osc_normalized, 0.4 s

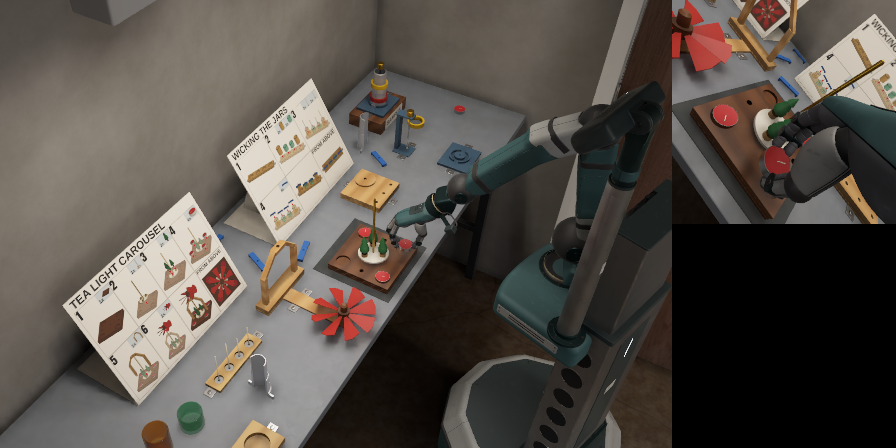R 394 247 83, 3 2 -100, 83 56 3, 31, tips 15 24 124, 24 70 125, 7 71 125. Base. Camera -475 1312 1477, 52 -49 -70, -68 -74 1

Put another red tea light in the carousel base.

[0.105, -0.085, -0.180, -0.007, 0.018, -0.073, 0.65, 0.000, 0.000, 0.000, 0.000, 0.000, 0.000, 0.000, 0.000, 0.000, 0.000, 0.000, 0.000]
